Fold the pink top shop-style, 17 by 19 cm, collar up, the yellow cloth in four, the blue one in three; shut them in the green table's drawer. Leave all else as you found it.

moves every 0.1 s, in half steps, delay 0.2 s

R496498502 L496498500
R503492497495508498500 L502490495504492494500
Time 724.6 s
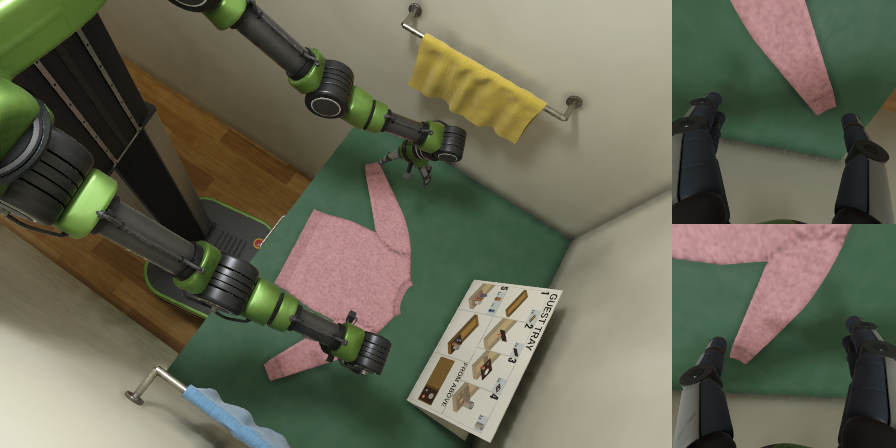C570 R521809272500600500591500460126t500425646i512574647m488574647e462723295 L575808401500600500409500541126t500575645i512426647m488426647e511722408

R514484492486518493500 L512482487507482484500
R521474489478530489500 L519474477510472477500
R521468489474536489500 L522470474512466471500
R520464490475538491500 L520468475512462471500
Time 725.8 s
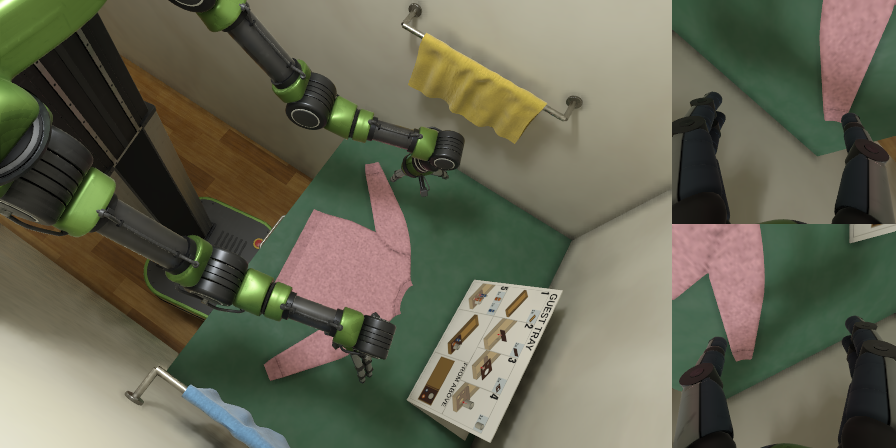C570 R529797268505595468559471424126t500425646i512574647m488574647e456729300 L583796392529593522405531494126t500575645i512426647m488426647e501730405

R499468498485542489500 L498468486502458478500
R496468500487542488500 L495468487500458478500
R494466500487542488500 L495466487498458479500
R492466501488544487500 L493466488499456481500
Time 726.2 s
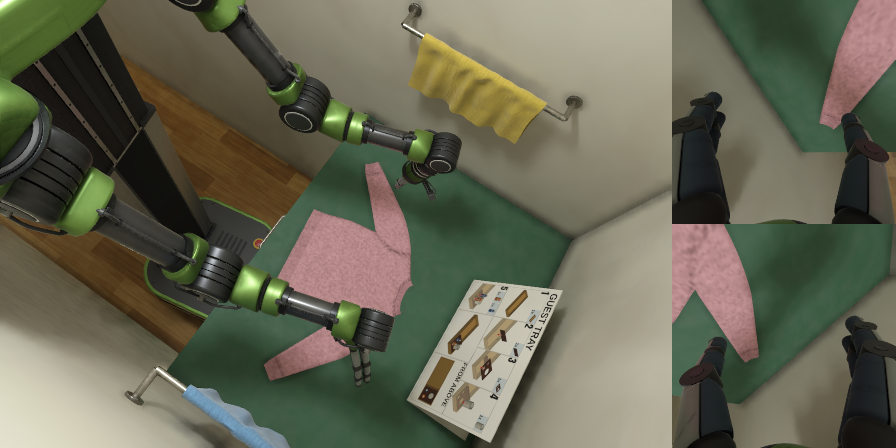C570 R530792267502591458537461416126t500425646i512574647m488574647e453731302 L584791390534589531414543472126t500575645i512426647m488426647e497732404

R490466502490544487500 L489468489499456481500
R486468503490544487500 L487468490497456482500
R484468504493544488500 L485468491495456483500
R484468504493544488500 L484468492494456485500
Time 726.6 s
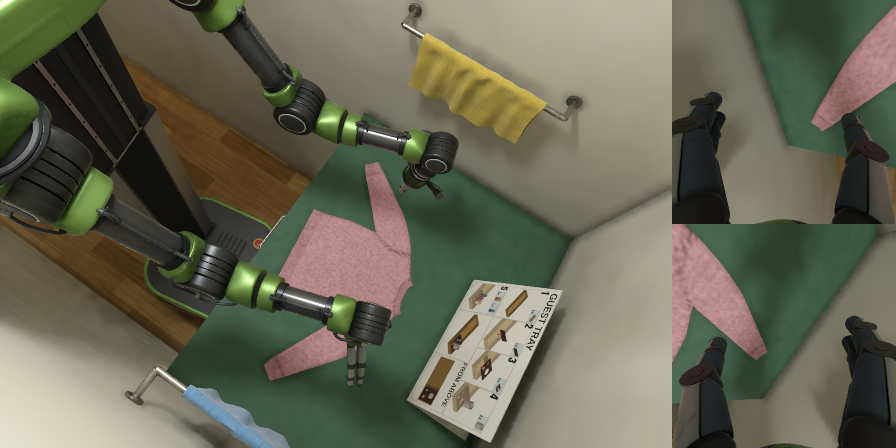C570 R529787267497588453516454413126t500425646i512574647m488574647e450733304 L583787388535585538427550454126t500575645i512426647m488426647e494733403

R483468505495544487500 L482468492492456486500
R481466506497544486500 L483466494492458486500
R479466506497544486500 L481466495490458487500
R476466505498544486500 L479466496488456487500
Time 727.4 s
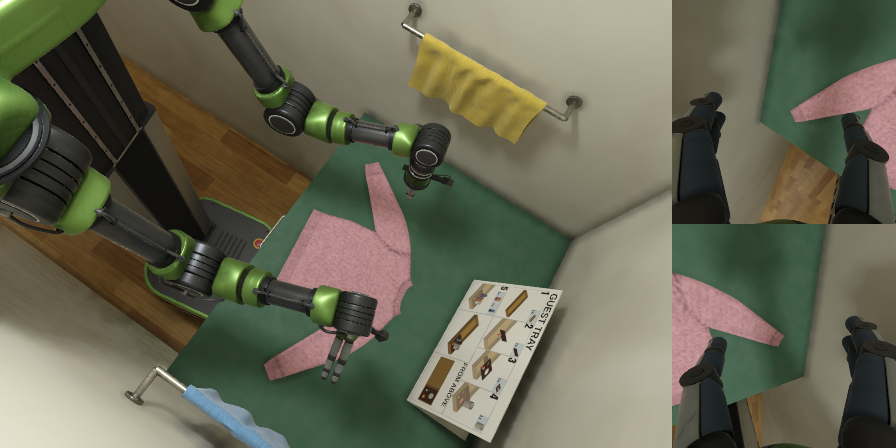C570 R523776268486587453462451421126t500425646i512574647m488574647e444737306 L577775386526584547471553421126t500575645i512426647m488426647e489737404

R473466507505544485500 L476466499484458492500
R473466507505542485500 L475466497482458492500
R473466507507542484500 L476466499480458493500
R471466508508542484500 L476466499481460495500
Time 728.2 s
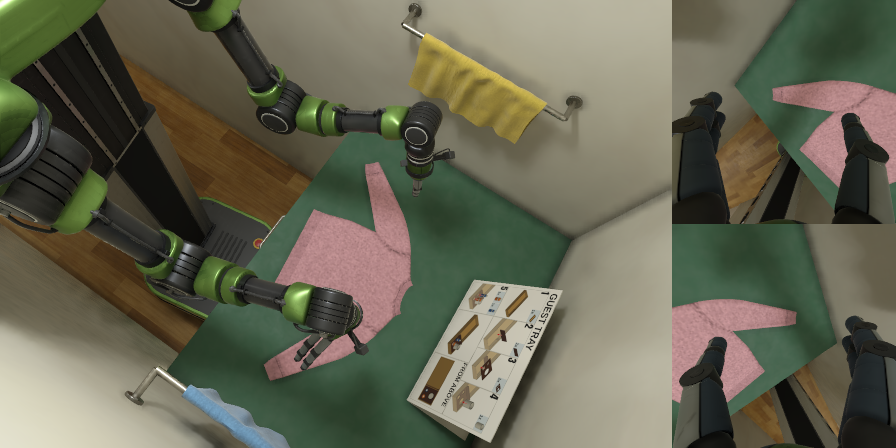C570 R514765271482593468422467448126t500425646i512574647m488574647e436741307 L570765385513592538517536408126t500575645i512426647m488426647e484739407

R473466507515538483500 L474468500476462499500
R472466505515538483500 L477466501474464500500
R472466505517538482500 L476466499474464500500
R472466505517538482500 L477466501472464501500
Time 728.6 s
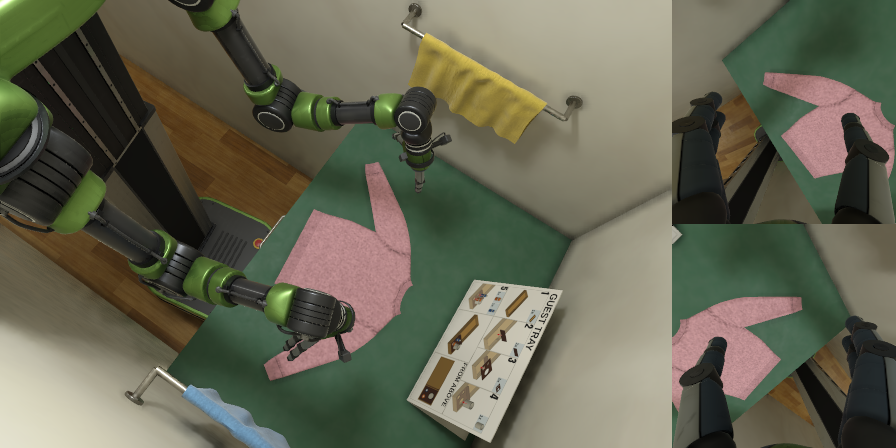C570 R510760273485597479409478465126t500425646i512574647m488574647e432742307 L566760384507596527537523410126t500575645i512426647m488426647e482741409

R470468506517536482500 L476466499472466501500
R472466505518536482500 L477466501471466503500
R473466507520534481500 L477468501471468503500
R478474505517526484500 L481474501476474504500
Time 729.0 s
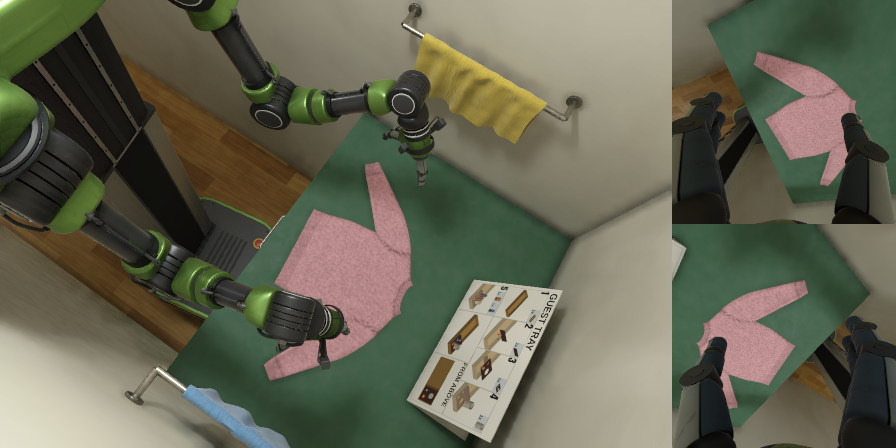C570 R506755274492599491402491484126t500425646i512574647m488574647e427744307 L562755384502599513555509417126t500575645i512426647m488426647e479742411

R484484504
R493494503505508496500 L494492500
hold
hold
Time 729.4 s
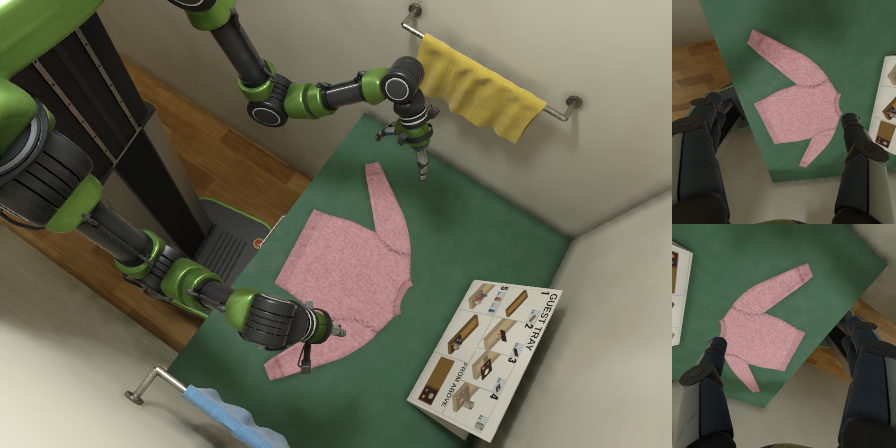C570 R503751275500600500400500497126t500425646i512574647m488574647e423745308 L559751384500600500565500424126t500575645i512426647m488426647e478742413

hold
hold
hold
R494498500 L494498502
hold
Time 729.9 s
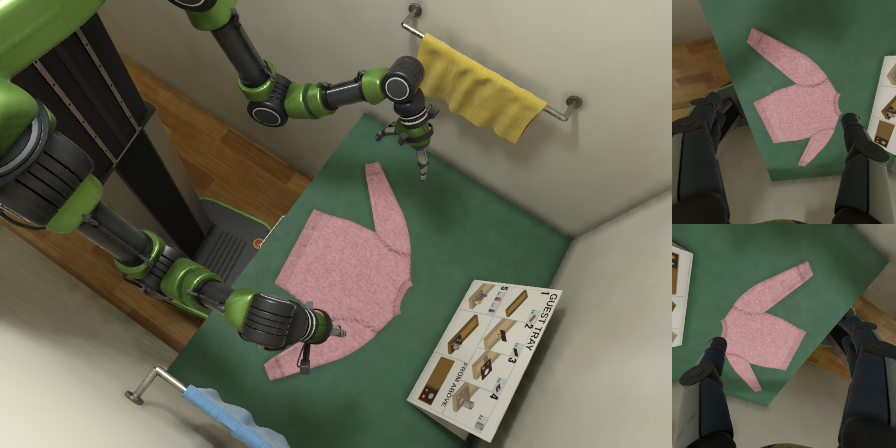C570 R503751275500600501400500498126t500425646i512574647m488574647e423745308 L559751384500600500566500425126t500575645i512426647m488426647e477743413

L494498502
hold
hold
hold
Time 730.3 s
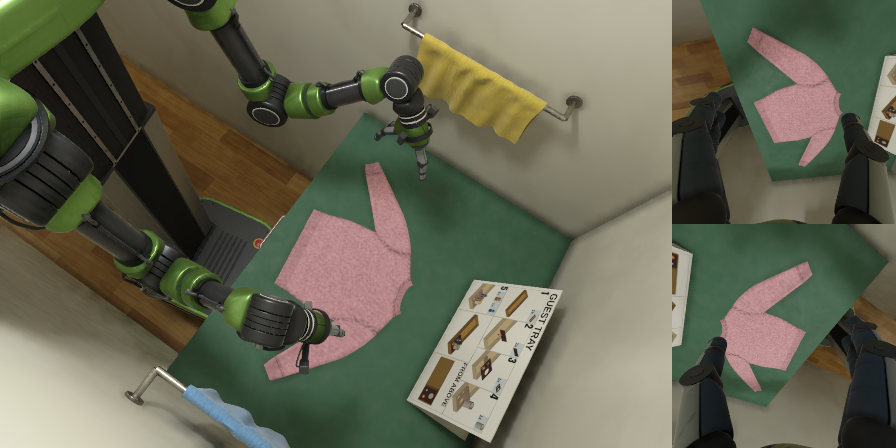C570 R502751275500600500400500498126t500425646i512574647m488574647e423745308 L559751384500600500566500425126t500575645i512426647m488426647e477743413

hold
R498506501e502508499 L498506501e502508499
R498518501e502520499 L497518499e502520499
R498536501e502536499 L497536499e502536499
R498550501e500548500 L498550501e500548500
R498564501e494554502 L498564501e496556502
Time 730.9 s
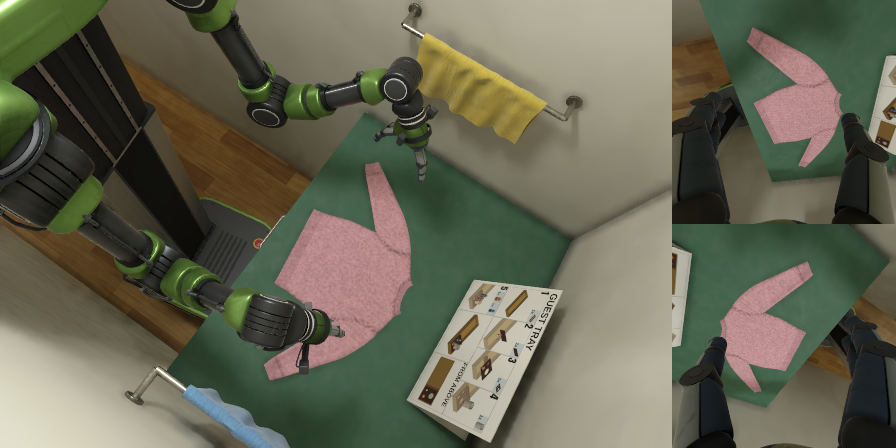C570 R502752275500600500400500498126t500425646i512574647m488574647e423746308 L559752384500600500566500425126t500575645i512426647m488426647e477744413

R498562501e496556502 L498562501e496556502
R496558502e498554501 L498558501e498554501
R496552502e500554500 L498554501e502552499
R496552502e502554499 L498552501e502552499
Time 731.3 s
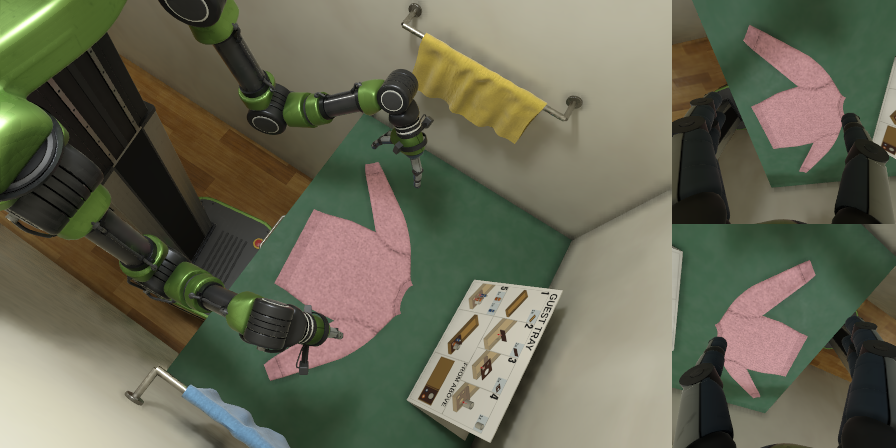C570 R502763275500600500400500498126t500425646i512574647m488574647e422754308 L559763384500600500566500425126t500575645i512426647m488426647e476752413

R498552501e502554499 L498552501e502554499
R498552501e504554498 L498550501e502554499
R497552499e504554498 L498552501e502554499
R497552499e502554499 L498552501e502554499
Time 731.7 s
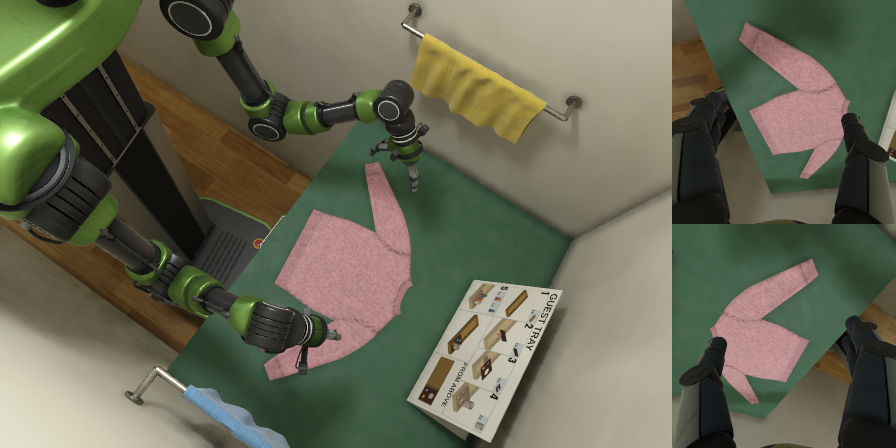C570 R502771275500600500400500498126t500425646i512574647m488574647e422763308 L559771384500600500566500425126t500575645i512426647m488426647e476761413

R498552501e502554499 L496552502e502554499
R498550501e504554498 L496550502e502554499
R498542501e507552497 L496542502e506552498
R498530501e509542496 L498530501e508542499
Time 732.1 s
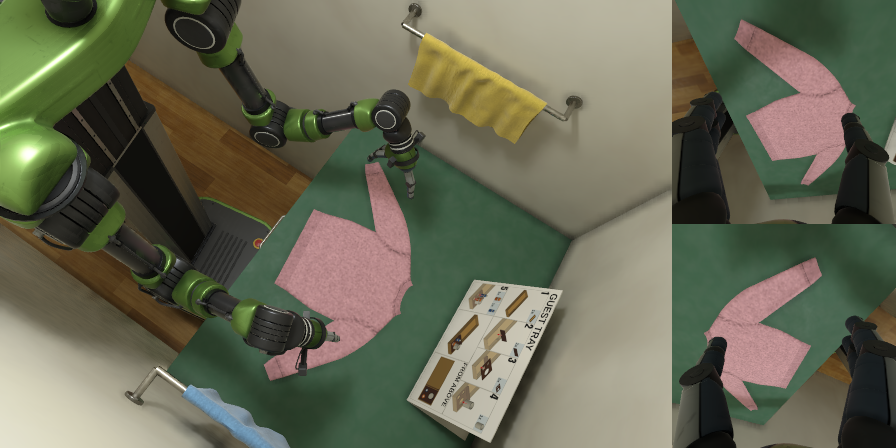C570 R502780275500600500400500498126t500425646i512574647m488574647e422772308 L559779384500600500566500425126t500575645i512426647m488426647e476770413

hold
hold
hold
hold
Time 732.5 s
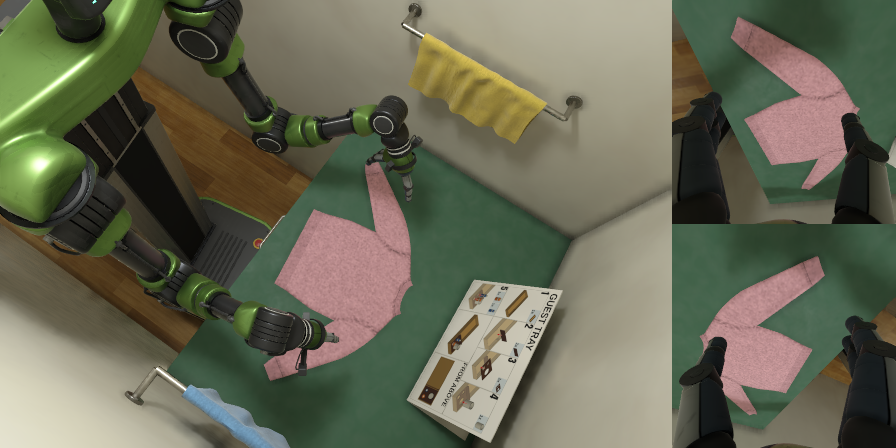C570 R502785275500600500400500498126t500425646i512574647m488574647e423780308 L559785384500600500566500425126t500575645i512426647m488426647e477777413

R496502500t500506500i500494500m500494500 L496502502t500493500i500507500m500507500
R496504500500498500500t500512500i500488500m500488500 L497504503500502500500t500488500i500512500m500512500
R494510496500496500500i500489500m500489500 L499510507t500488500i500512500m500512500
R491514495500494500500t500511499i500490499m500490499 L498514512500504500500t500489500i500511500m500511500
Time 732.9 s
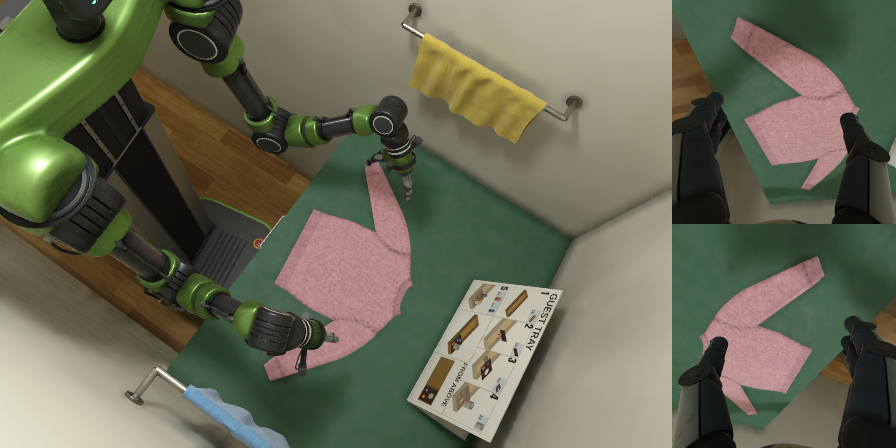C570 R502786275500600500400500498125t500428646i512570647m488570647e423780308 L559786384500600500566500425124t500571646i512430647m488430647e477778413

R489520494500494500500t500511500i500489500m500489500 L498520516500508500500t500489500i500511500m500511500
R486526493500492500500t500511500i500489500m500489500 L498526520500510500500t500489500i500511500m500511500
R485532491500490500500t500512500i500488500m500488500 L497532525500512500500t500489500i500511500m500511500
R482536488500488500500t500511500i500489500m500489500 L497536529500512500500t500489500i500511500m500511500
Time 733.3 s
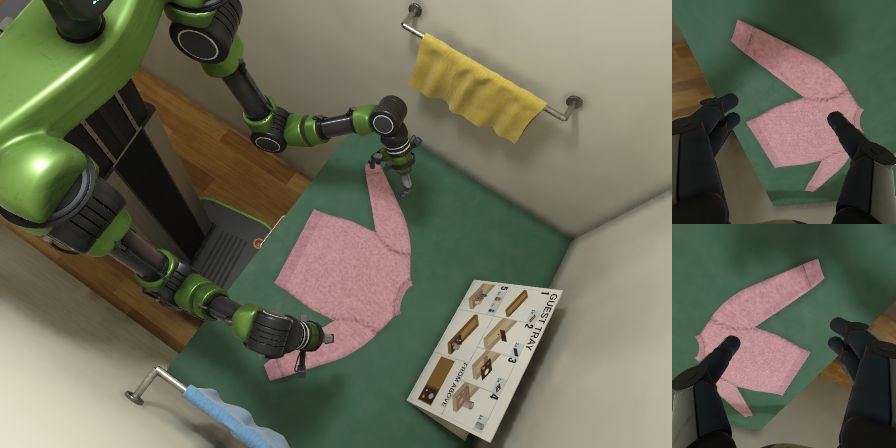C570 R501788274500600500400500496100t500441646i512558647m488558647e421780308 L559788385500600500564500423099t500559646i512443647m488443647e476778414

R481538486499488498500t500511500i500489500m500489500 L497538529499514498500t500489500i500511500m500511500
R481538486499488498500t500512500i500488500m500488500 L495538530499514498500t500489500i500511500m500511500
R479540487500488500500t500512500i500488500m500488500 L495538530500514500500t500489500i500512500m500512500
R481538486500488500500t500512500i500488500m500488500 L498538531500514500500t500488500i500512500m500512500
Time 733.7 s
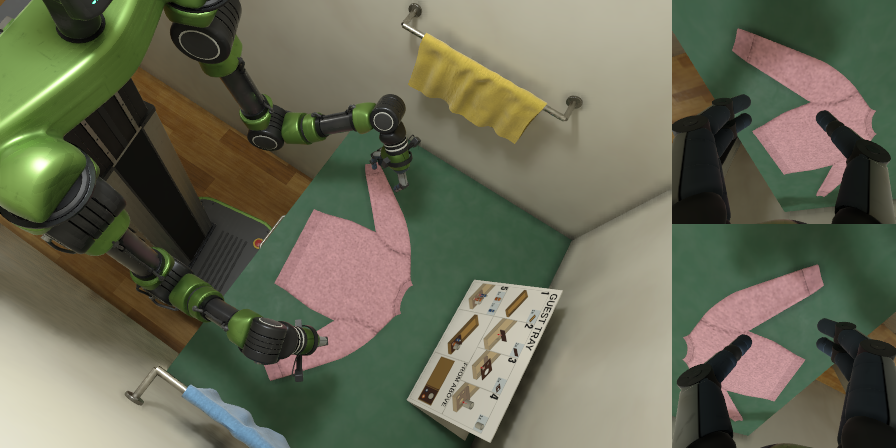C570 R499794272500600500401500489070t500456646i512543647m488543647e418781309 L559794390500600500557500418069t500544646i512457647m488457647e474779416

R482540488500486500500i500493500m500493500 L498540531500514500500t500488500i500512500m500512500
R481540486498486501500t500507499i500494499m500494499 L498540531500514500500t500493498i500506499m500506499
R481540486500486500500t500503500i500497500m500497500 L497538529500514500500t500497500i500503500m500503500
R481538486500488500500t500506499i500495499m500495499 L497538529500514500500t500493498i500505499m500505499
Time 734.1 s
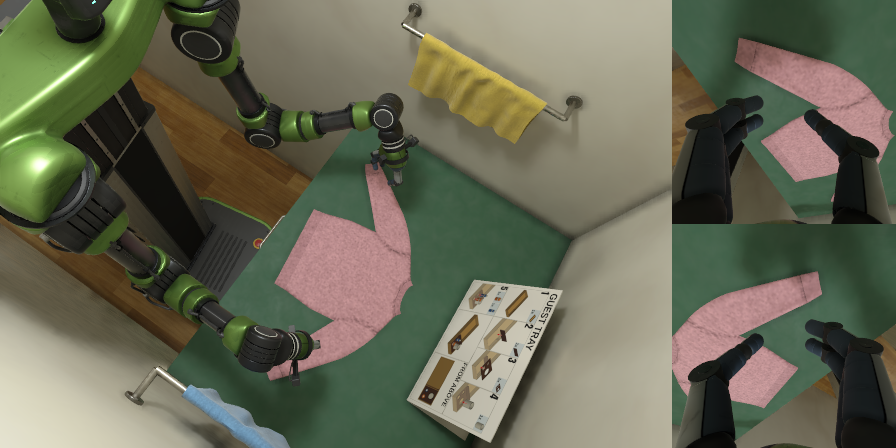C570 R496801269500600500402500481045t500469646i512531647m488531647e415782311 L558801395500600500551500414042t500530646i512471647m488471647e471780418

R479538487500488500500t500515496i500488498m500488498 L497538529500514500500t500486496i500511497m500511497
R480540489500488500500t500503500i500498500m500497500 L498540531500514500500t500497499i500503499m500503499
R480540489500488500500t500497501m500501501 L498540531499514498500t500504502i500498501m500498501
R481538486499488498500 L495540530499514498500t500508503
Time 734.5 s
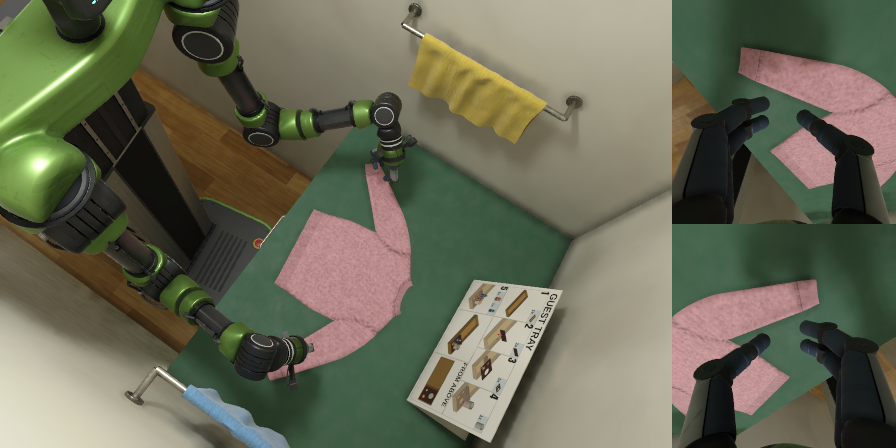C570 R493808267500600500403500474027t500479644i512523646m488523646e412782312 L558807400499600500543500410025t500520643i512478645m488478645e469780419

R481538486499488498500 L495538530500514500500
R481538486500486500500m500501500 L497538529500514500500
R481540486500486500500 L498538531500514500500
R482540488500486500500 L498538531500514500500
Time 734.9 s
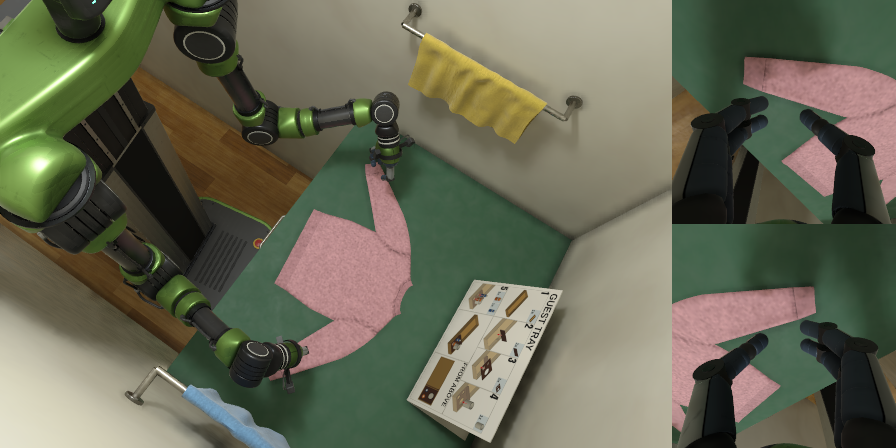C570 R490814265500600500405500467035t500473645i512526646m488526647e410782313 L558814405500600500536500407035t500527646i512475647m488475647e468780420

R481540486500488500500 L497538529500514500500
R481538486500488500500 L497538529502512499500
R482536488500488500500 L496536528502512499500
R483532490500490500500 L497532525500512500500
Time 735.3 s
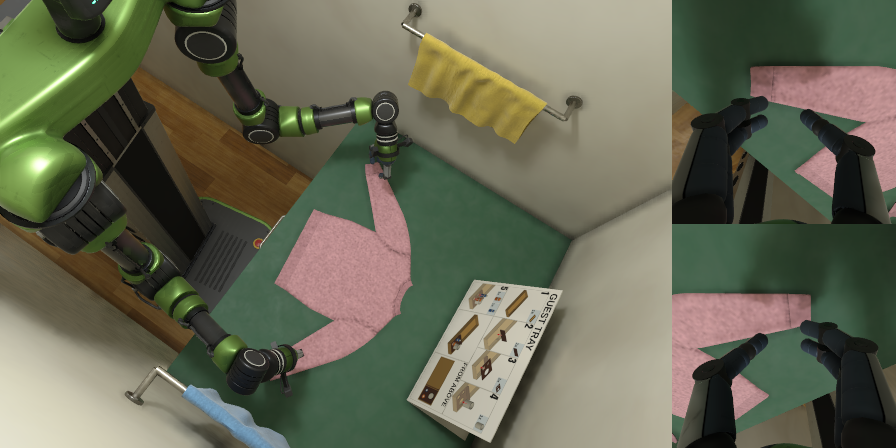C570 R487821262500600500408500460036t500473645i512526646m488526647e409782313 L558821410500600500528500404036t500527646i512474647m488474647e468780421

R485528491498492501500 L498528522500510500500
R488522492497492499500 L499522518500508500500
R491516495 L497516514
R494508496500496500500 L497508510500504500500
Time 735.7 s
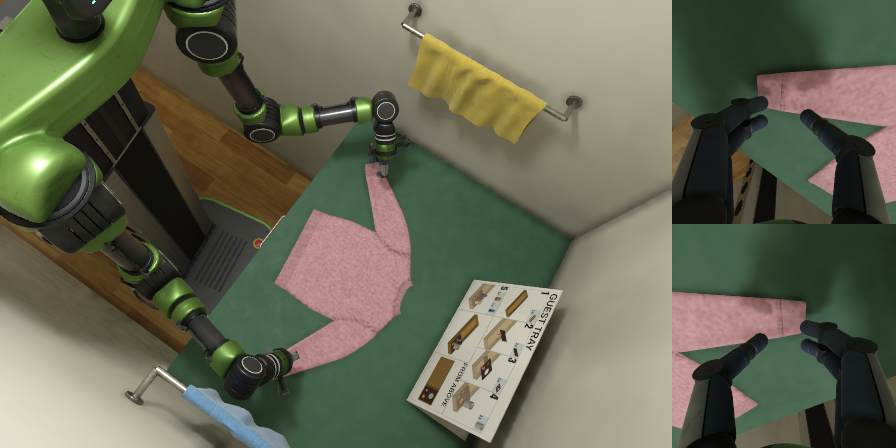C570 R485826261500600500411500455036t500473645i512526646m488526647e409782313 L558826414500600500522500402036t500527646i512474647m488474647e469780422

hold
R497500499
L498500501
R498500501
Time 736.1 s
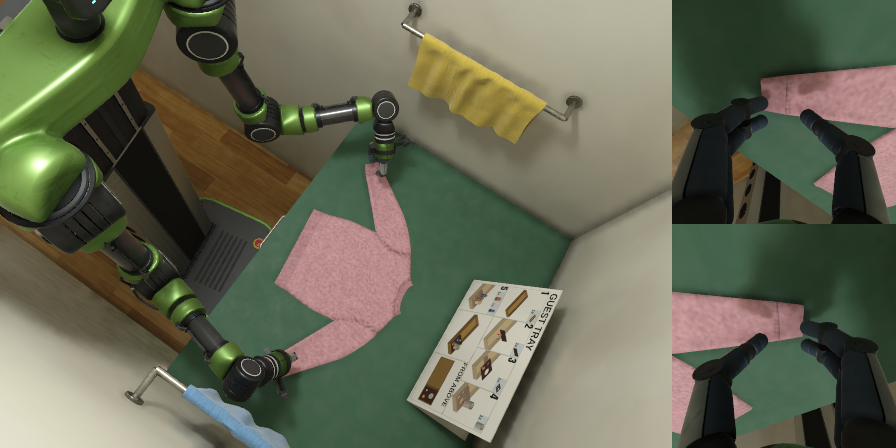C570 R484828260500600500412500453036t500473645i512526646m488526647e408782313 L558828416500600500520500402036t500527646i512474647m488474647e469780422

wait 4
R500500500 L499498498
hold
hold
hold
R498500501 L498502501
R498504501 L498504501
R499510503500502500500 L498510501
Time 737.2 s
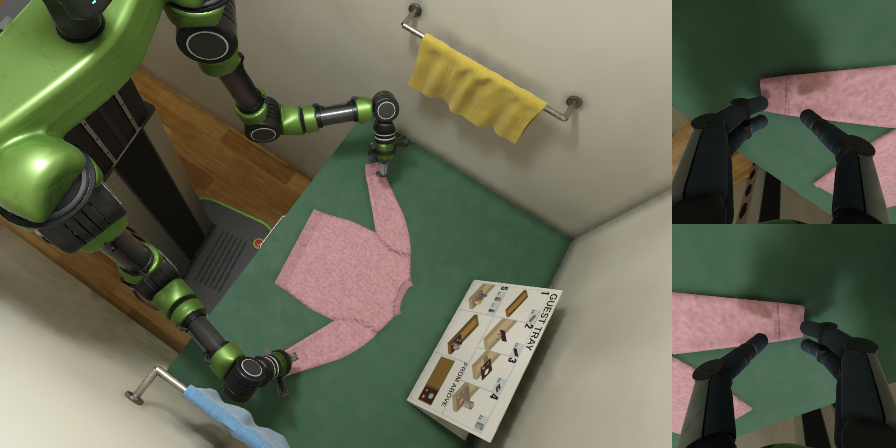C570 R484828260500600500412499453036t500473645i512526646m488526647e409782313 L558828415500600500520500402036t500527646i512474647m488474647e469780422

R499518503 L498516501499498498500
R501524502 L498524501
R500528500499502498500 L498530501
R501532502501504497500 L498534501
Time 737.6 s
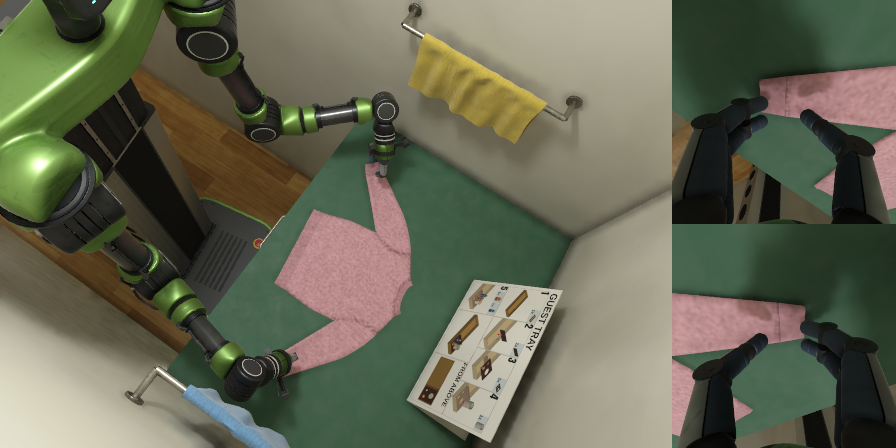C570 R484830260499600500411499454036t500473645i512526646m488526647e408782313 L558830415500600500520500402036t500527646i512474647m488474647e469780422

R501534502 L500534500500498500500
R501530502500504500500 L500532500
R501526502 L500526500
R500518500500502500500 L500518500
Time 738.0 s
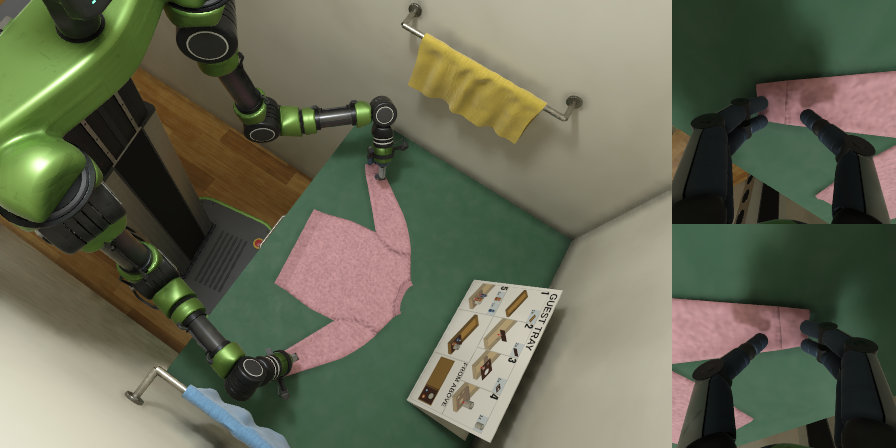C570 R485835260500600500411500455036t500473645i512526646m488526647e408782313 L558835415500600500521500402036t500527646i512474647m488474647e468780422

R500512500 L498512501
hold
hold
hold
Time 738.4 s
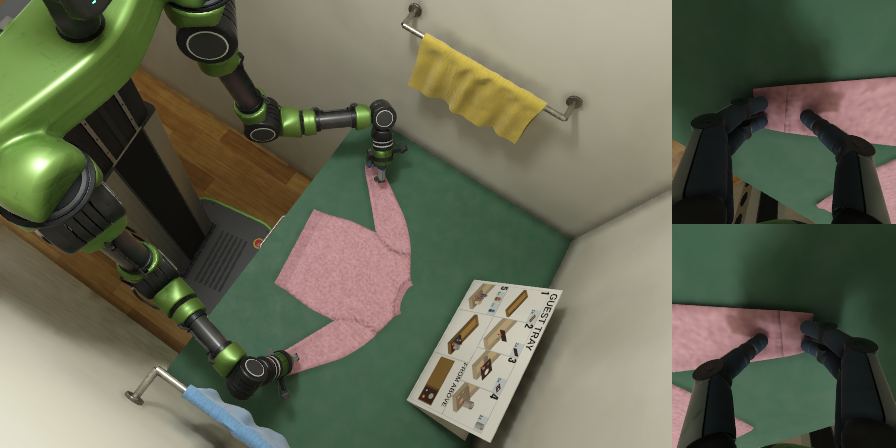C570 R485839260500600500410500456036t500473645i512526646m488526647e408782313 L558839415500600500522500402036t500527646i512474647m488474647e469780422

R500504500 Lm500499500
R498506501 L498504501i500499500
R498508501t500499500
Rt500499500 L497504499t500499500i500501500
R501506502t500505499i500496500m500496500 L499504498t500495499i500503500m500503500
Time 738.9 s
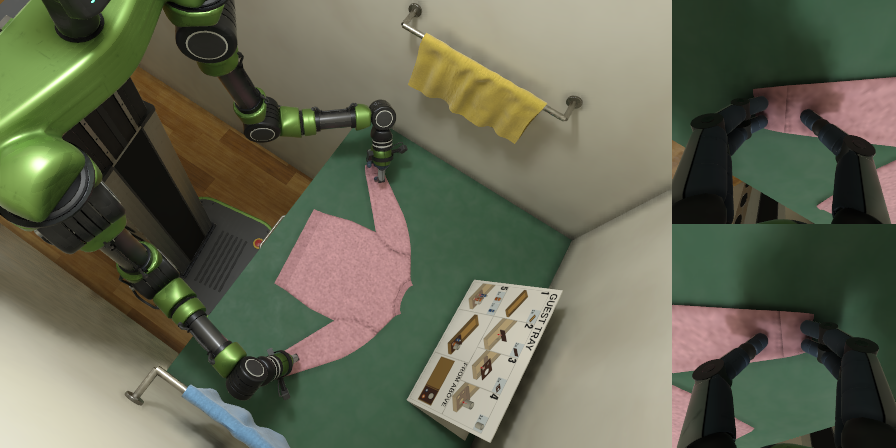C570 R485839260500600500410500456036t500473645i512526646m488526646e408782313 L558839416500600500522500402036t500527646i512475646m488475646e469780422

R503506501t500512497i500492498m500491498 L500504496t500490497i500507498m500507498
R503506503t500520493i500485496m500485496 L500504494t500483494i500513497m500513497
R503506503t500523490i500481494m500480494 L500504494t500478491i500519494m500518494
R504504505t500517493i500484495m500484495 L500502494t500482492i500516495m500516495
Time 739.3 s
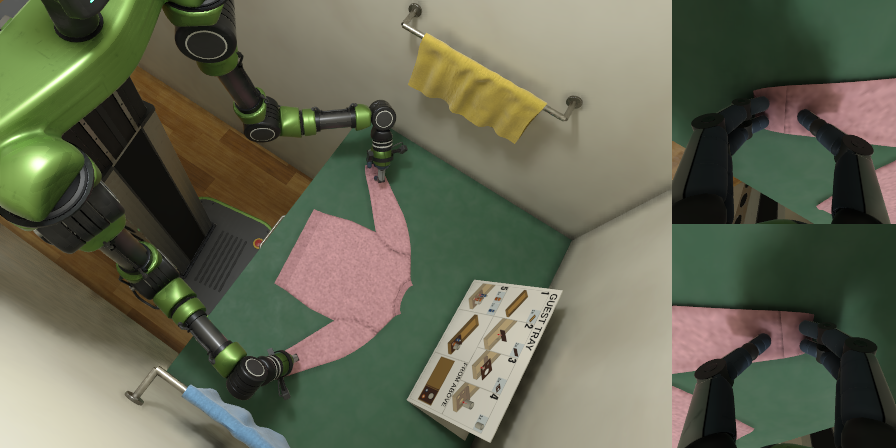C570 R485839260500600500410500456031t500477645i512525646m488525646e408782313 L558839415500600500522500402031t500524645i512476646m488476646e469780422

Rt500508498i500490498m500490498 Lt500489496i500511497m500511497
R502498504t500500503i500497501m500497501 L498498496t500498502i500504501m500504501
R503498503t500496504i500501502m500501502 L498498496t500503504i500499502m500499502
R503498503t500495504i500502502m500502502 L498498494t500504504i500498502m500498502
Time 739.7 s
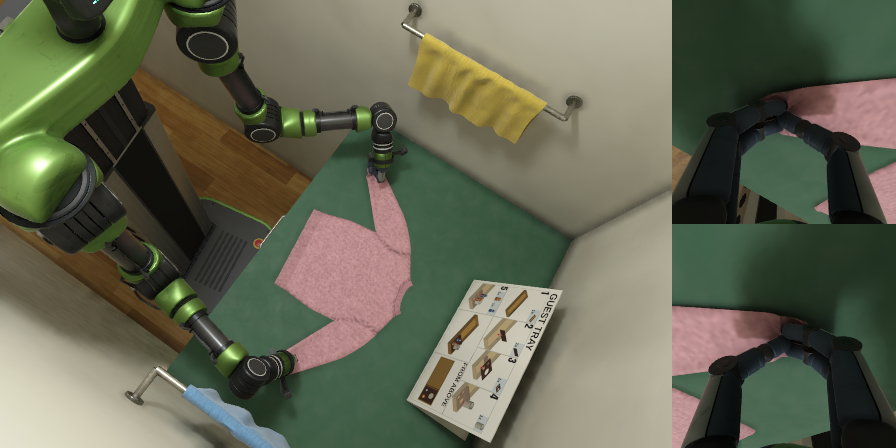C570 R486840261500600500410500456000t500498637i512507641m488507642e408782313 L559840414500600500522500402000t500503637i512493641m488493641e469780422

R503500503t500495504i500502502m500502502 L500498494t500504504m500498502
R503500503t500495503i500503502m500503502 Lt500505503i500497502m500497502
R503500503t500492504i500506503m500506503 L500500496t500508504i500494503m500494503
R503502503t500497502i500502502m500502502 L500500494t500508504i500494503m500495503
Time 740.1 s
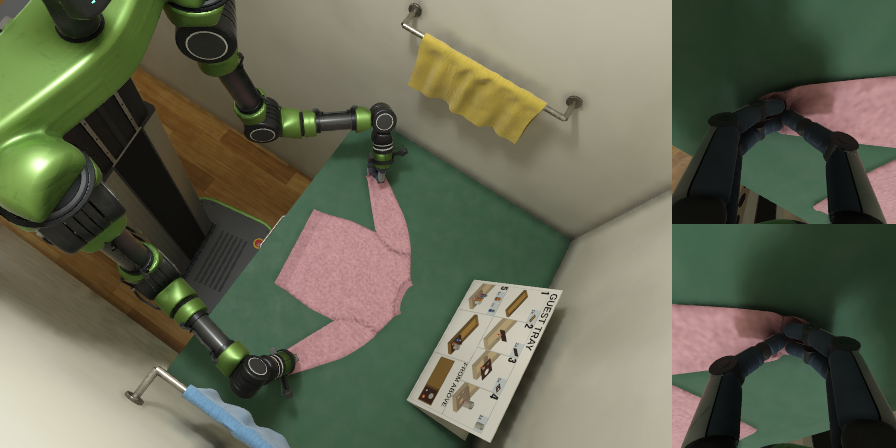C570 R487840261500600500410500456000t500493642i512509644m488509644e409782313 L558840413500600500522500402000t500507642i512492644m488491644e469780422

R503504503t500502500i500499500m500498500 L500500494m500495502
R503504503t500509497i500494498m500493498 L500502494t500498499i500501500m500501500
R506504504t500513494i500489496m500489496 Lt500490496i500507498m500507498
Rt500515492i500487495m500487495 L500504494t500484492i500513495m500513495
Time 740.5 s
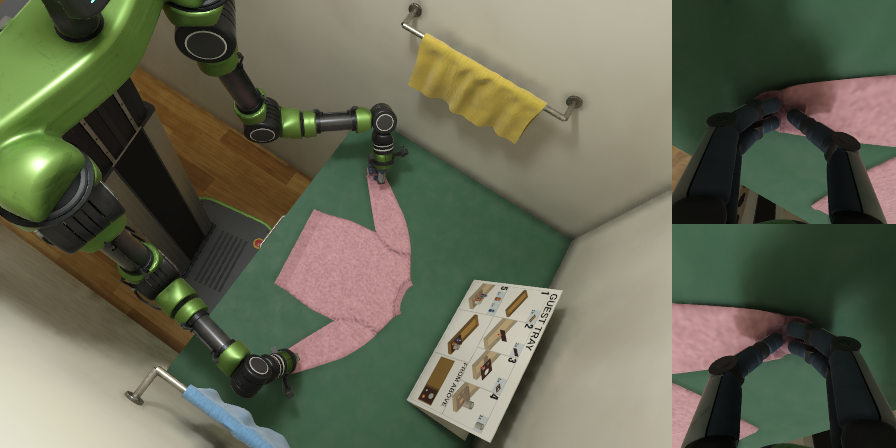C570 R488839262500600500410500456003t500491644i512511645m488511645e409782313 L559839413500600500522500402007t500512645i512488646m488488646e469780422

R503502503t500510494 Lt500482491i500515494m500515494
Rt500506497i500494498m500492497 L500500496t500488494
Rt500504499i500496499m500495498 Lt500493497i500508497m500508497
Rt500510495i500491496m500490496 Lt500489494i500511495m500512495
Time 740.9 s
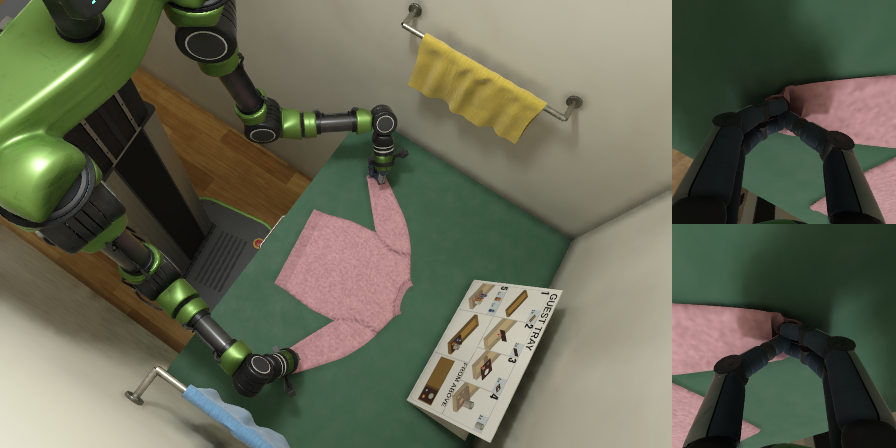C570 R489840262500600500410500456000t500499640i512505643m488505644e409782313 L559840412500600500522500402000t500501640i512495644m488495644e469780422

Rt500513493i500488495m500487495 Lt500487493i500513494m500513494
Rt500514492i500487494m500487494
Rm500487494 L498500501m500513494
Rm500487494
Li500513494
Lt500487493
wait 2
R499498503 L497496499t500486492m500513493
R498492505 L497490497i500513493
R498482512500496500500 L495480493499504498500
R496472517500494500500 L492470490499506498500
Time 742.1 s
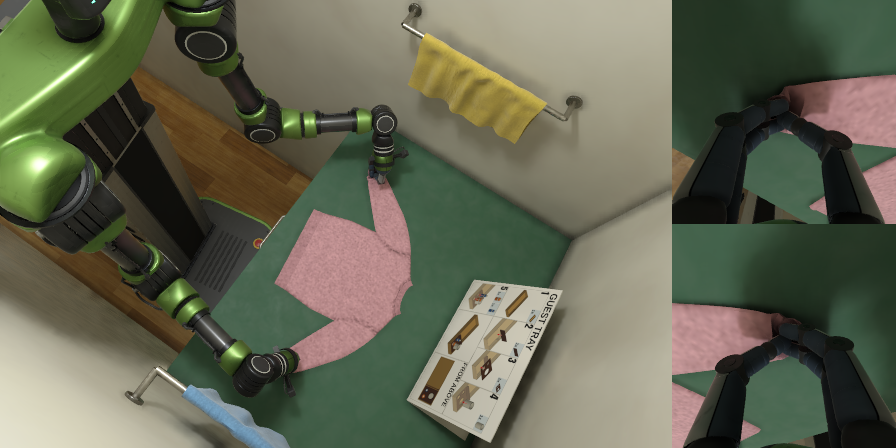C570 R489839262500600500410500456000t500499640i512504644m488504644e409782313 L559839412500600500522500402000t500500641i512496644m488496644e469780422

R496460523500492500500i500488494 L490460485500510500500
R501452528500490500500 L486452482500512500500
R504450531499488498500 L484450476500516500500
R509452533500484500500 L482450473500518500500m500513494
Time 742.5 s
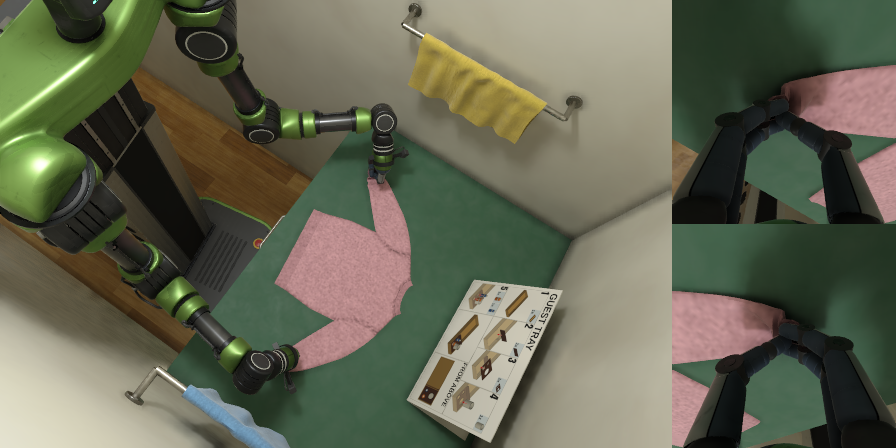C570 R489836265500600500411500454000t500500640i512503643m488503644e408782314 L558835410501600500519499402000t500500640i512496644m488496644e468780421

R511454537500480500500 L480452467500520500500
R514454540500480500500 L479454463500520500500
R515456542500480500500m500488494 L478458462500520500500m500513493
R517458543502480499500 L477458460500520500500
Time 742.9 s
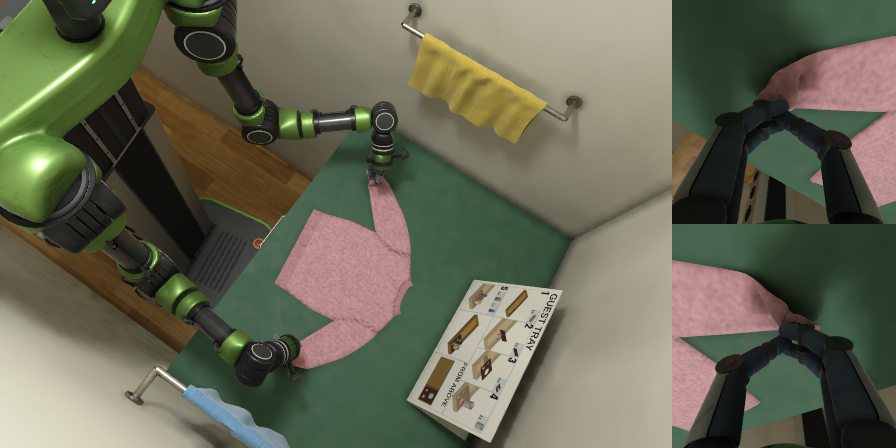C570 R490829269500600500415500448000t500500640i512503643m488503644e408782314 L556828406501600500511500401000t500500640i512496644m488496644e468781421

R518458544502478499500t500495505i500501503m500501503 L476460458500520500500
R518460544502478499500 L476462456500520500500
R518462544500478500500t500495504i500502502m500502502 L476464456500522500500
R516466545500478500500t500507497i500494497m500493497 L476466458500522500500
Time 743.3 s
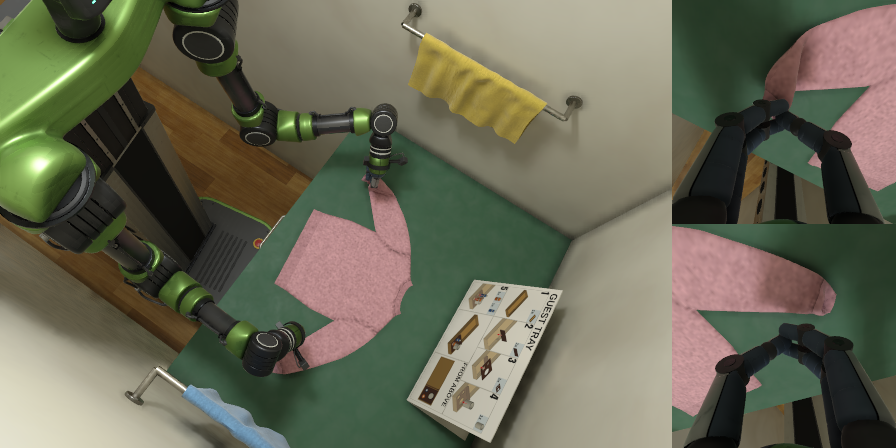C570 R493821277500600500422500437000t500499641i512504644m488504645e410782314 L552820399501600500498500400000t500500640i512496644m488497644e467781419

R516468545500478500500t500503499i500496499m500495498 L476466458500524500500
R512476534500482500500t500501500i500498500m500497499 L481476469
Ri500499500
hold
